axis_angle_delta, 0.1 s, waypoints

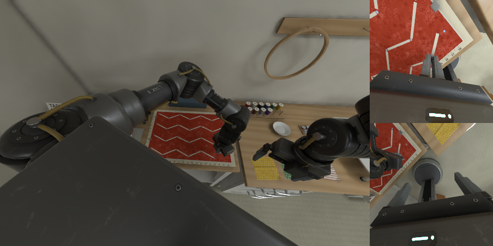R 354 -155 1108, 0 0 -100, 0 -100 0, 110. L 424 13 867, 0 0 -100, -54 -84 0, 6. Base. Head 32 56. Camera 110 36 1520, 47 30 -83, 53 -85 0

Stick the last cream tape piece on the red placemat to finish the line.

right position: 0.0 0.1 0.0
left position: -0.9 -1.4 -1.9; rotation: -0.03 -0.03 -1.00 2.1; gripper: 0.4
base: 0.0 0.0 0.0
head: -0.7 -0.3
